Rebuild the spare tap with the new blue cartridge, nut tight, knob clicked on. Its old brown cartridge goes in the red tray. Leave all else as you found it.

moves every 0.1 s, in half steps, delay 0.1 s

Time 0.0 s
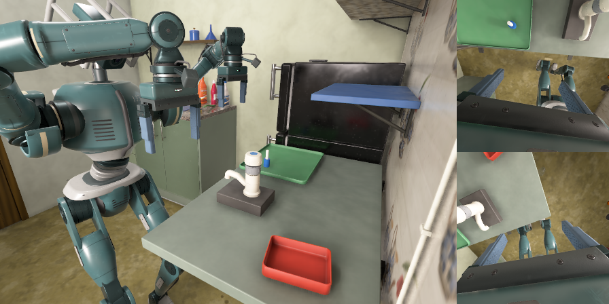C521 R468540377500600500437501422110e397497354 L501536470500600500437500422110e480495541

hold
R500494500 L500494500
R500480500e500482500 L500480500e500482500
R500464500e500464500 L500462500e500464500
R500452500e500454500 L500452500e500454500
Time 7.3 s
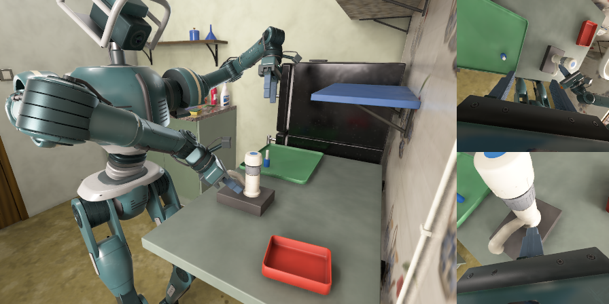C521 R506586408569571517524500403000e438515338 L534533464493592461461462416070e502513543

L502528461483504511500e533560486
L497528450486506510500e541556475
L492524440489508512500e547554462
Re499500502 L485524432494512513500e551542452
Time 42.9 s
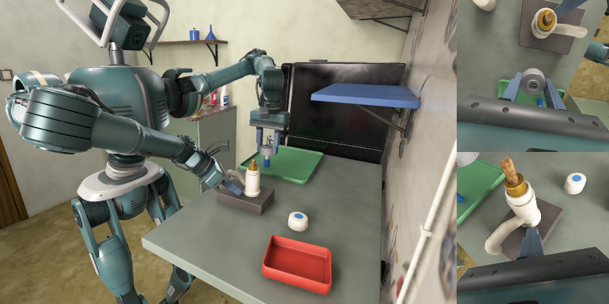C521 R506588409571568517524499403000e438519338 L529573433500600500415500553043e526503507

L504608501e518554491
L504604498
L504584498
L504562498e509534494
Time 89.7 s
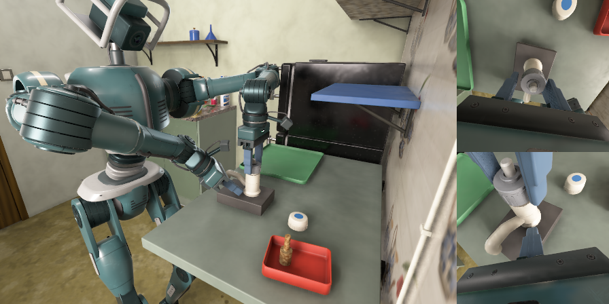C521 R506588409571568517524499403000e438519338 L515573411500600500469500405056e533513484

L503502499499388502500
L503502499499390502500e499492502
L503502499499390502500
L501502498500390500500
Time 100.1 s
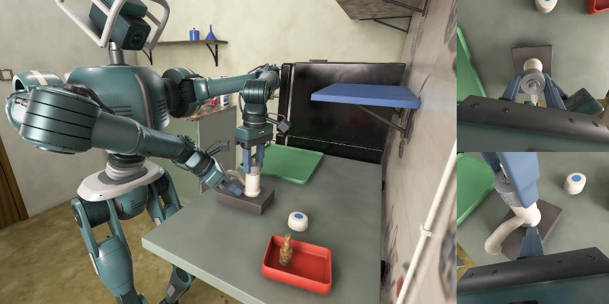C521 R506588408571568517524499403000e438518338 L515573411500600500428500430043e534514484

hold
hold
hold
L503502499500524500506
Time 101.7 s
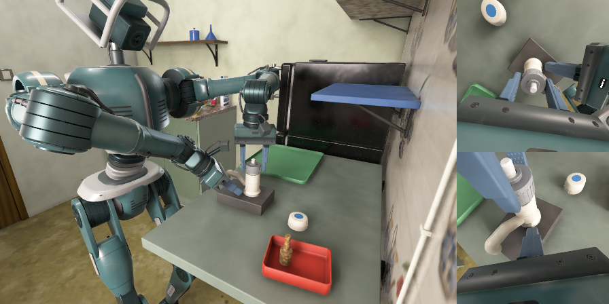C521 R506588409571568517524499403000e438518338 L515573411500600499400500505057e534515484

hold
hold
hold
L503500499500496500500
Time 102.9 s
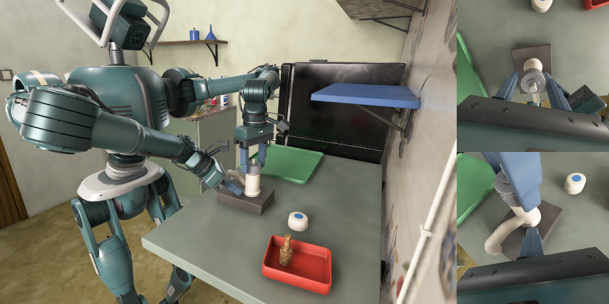C521 R506588409571568517524499403000e438518338 L515573411500600499427500431057e533514484

hold
L501502498500500500460
L501502498500500500460
L503502499500500500460
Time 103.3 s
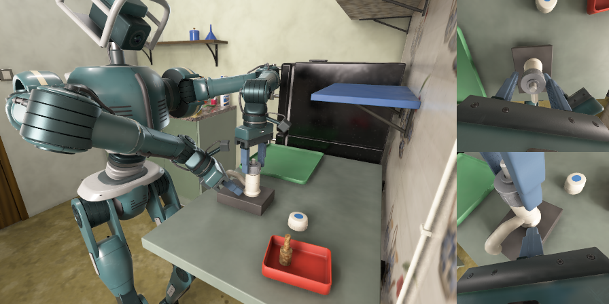C521 R506588409571568517524499403000e438518338 L515573411500600500428500431057e533514484

hold
hold
hold
L501502498499500502460
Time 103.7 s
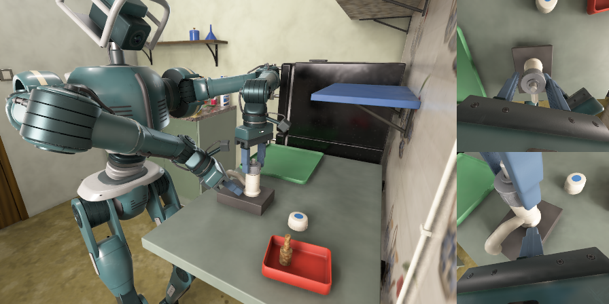C521 R506588409571568517524499403000e438518338 L515573411500600500428500431045e533514484

L503502499500500500460
L503502499500500500490
L503502499500500500490
L503502499500500500490
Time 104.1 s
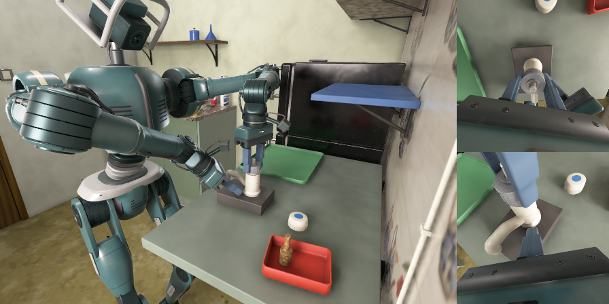C521 R506588408571568517524499403000e438518338 L515573411500600500428500431043e533514484

hold
hold
hold
hold
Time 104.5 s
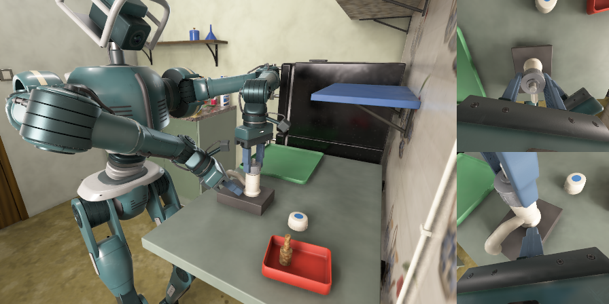C521 R506588408571568517524499403000e438518338 L515573411500600500428500431043e533514484

L503502499500524500506
L503502499500550500500
L503502499500582500500
L503502499503598499506
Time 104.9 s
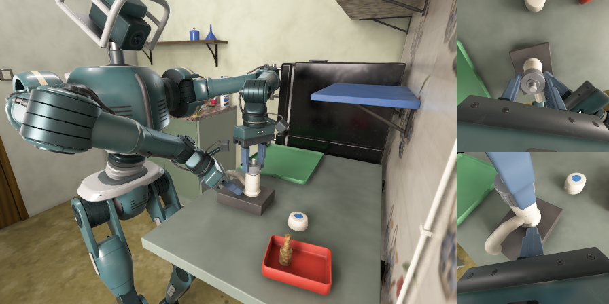C521 R506588409571568517524499403000e438518338 L515573411500600499410500457044e534515484

L503502499503590499500e499498497
L504502498501568498500
L504502498500538500500
hold
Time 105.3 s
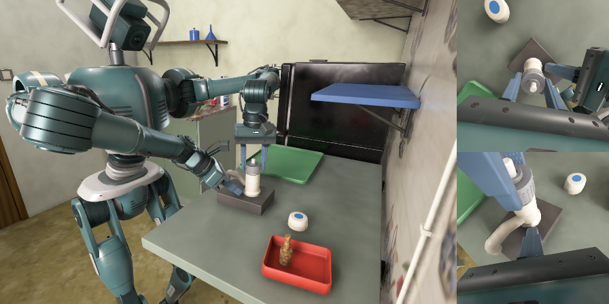C521 R506588408571568517524499403000e438519338 L515573411500600499400500503044e534515484

hold
hold
L503500499501502498513
hold
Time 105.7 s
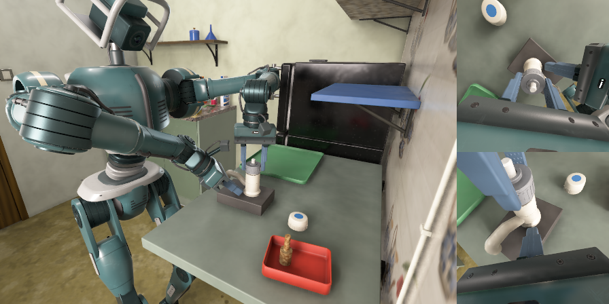C521 R506588409571568517524499403000e438519338 L515573411500600499400500505049e534515484

L503500499500502500500
L503500499500498500500
L503500499500478500500
L503502499500454500500
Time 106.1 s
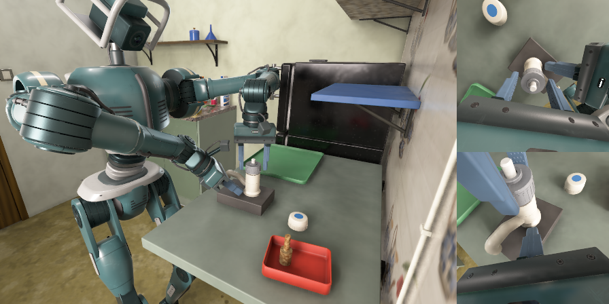C521 R506588409571568517524499403000e438519338 L515572411500600499400500499057e534515484

L503504499499424502500
L503504499499404502500
L503502499499410502500e498492499
L502502497500432500500
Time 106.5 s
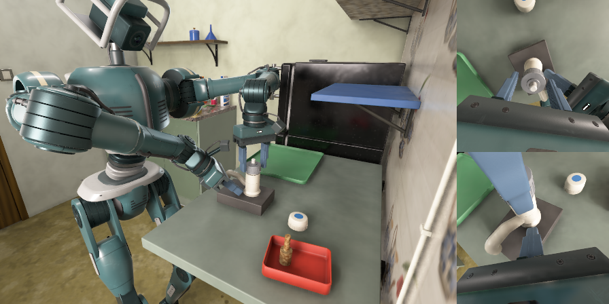C521 R506588409571568517524499403000e438518338 L515573411500600499418500443057e534514484

L502502497500464500500
hold
hold
L503502499501500503460
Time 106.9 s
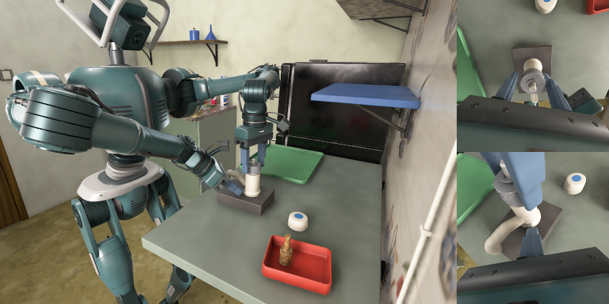C521 R506588409571568517524499403000e438518338 L515573411501600499428500431057e533514484

L503502499502500501460
L503502499500500500460
L503502499500500500460
L503502499500500500490
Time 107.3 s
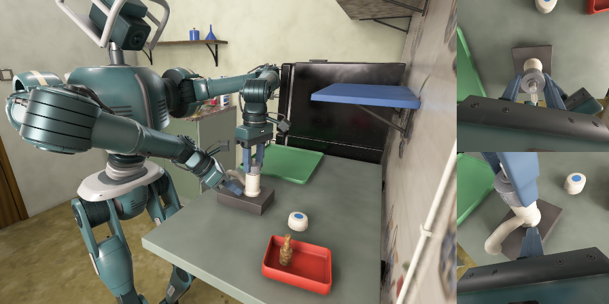C521 R506588408571568517524499403000e438518338 L515573411500600500428500431043e533514484

L503502499500500500490
L503502499500500500490
hold
hold
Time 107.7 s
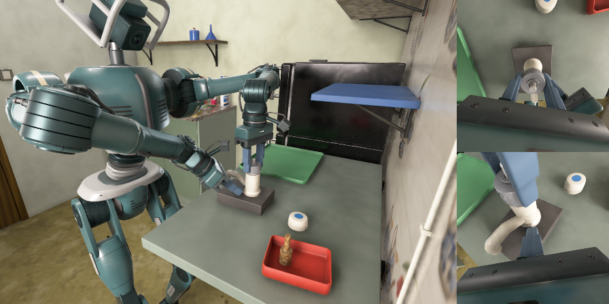C521 R506588408571568517524499403000e438518338 L515573411500600500428500431043e533514484

hold
hold
L503502499500524500506
L503502499500550500500
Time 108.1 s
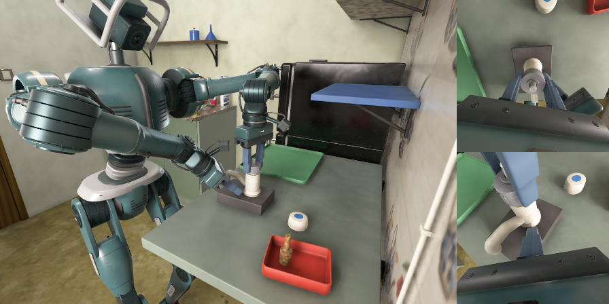C521 R506588408571568517524499403000e438518338 L515573411500600499425500434044e533514484

L503502499502582501500
L503502499503600499506e501502498
L504502498500590500506
L503502499501570498500
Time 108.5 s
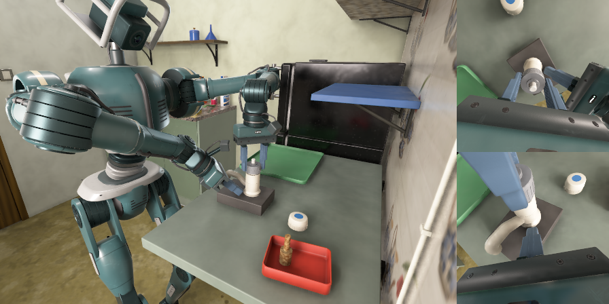C521 R506588409571568517524499403000e438518338 L515573411500600499401499488044e534515484

L503502499501540498500
hold
hold
hold
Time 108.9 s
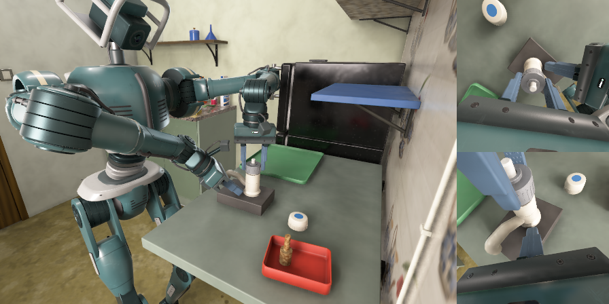C521 R506588409571568517524499403000e438518338 L515573411500600499400500504043e534515484

hold
hold
L503500499500502500513
hold
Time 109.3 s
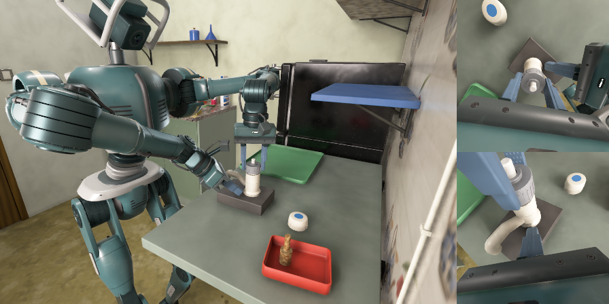C521 R506588409571568517524499403000e438518338 L515573411500600499400500505046e534515484

hold
L503500499500498500500
L503500499500478500500
L504502498500454500500
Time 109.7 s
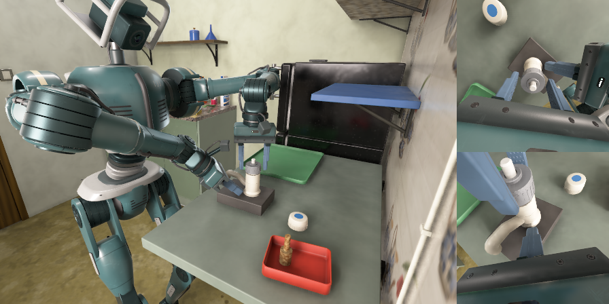C521 R506588409571568517524499403000e438518338 L515572411500600499400500499056e534515484

L504504498500424500500e498490499
L503504499499404502500
L503502499499412502500
L503502499499434502500
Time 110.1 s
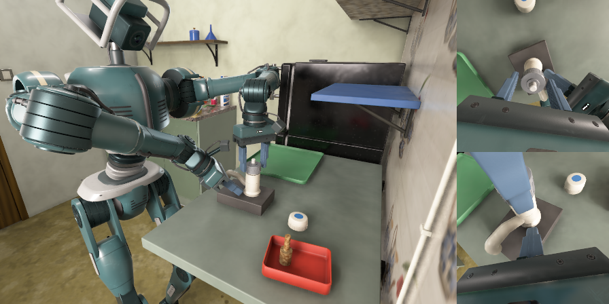C521 R506588409571568517524499403000e438518338 L515572411500600499417500444056e533514484

L502502497500464500500
L501502498502486501500
L503502499
L503502499500500500460
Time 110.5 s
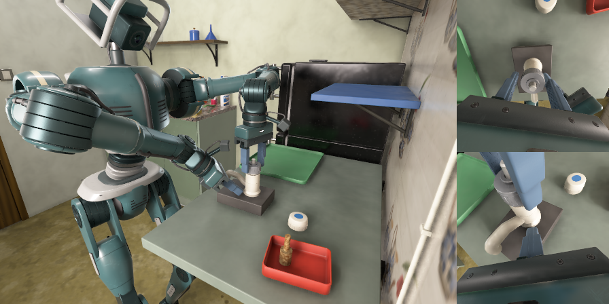C521 R506588408571568517524499403000e438518338 L515572411500600500428500430056e533514484

L503502499500500500460
L503502499500500500460
L504502498500502500460
L504502498500502500490
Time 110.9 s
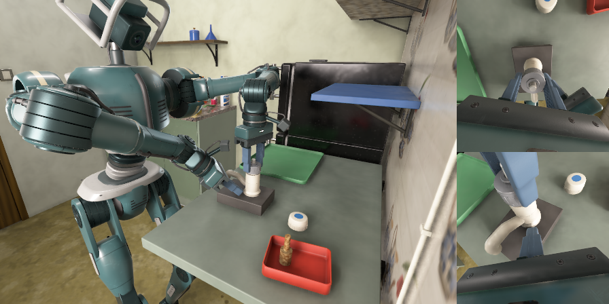C521 R506588409571568517524499403000e438518338 L515572411500600500428500430043e533514484

L504502498500502500490
L504502498500502500490
hold
hold
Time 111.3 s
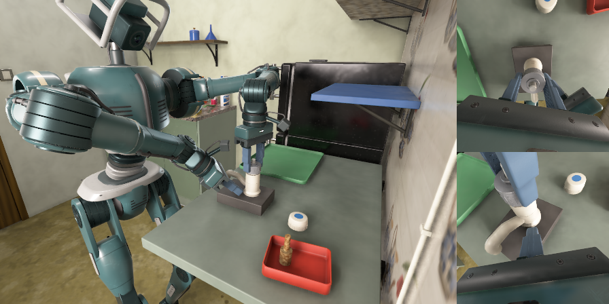C521 R506588409571568517524499403000e438518338 L515572411500600500428500430043e533514484

hold
hold
L504502498500524500506
L504502498500550500500
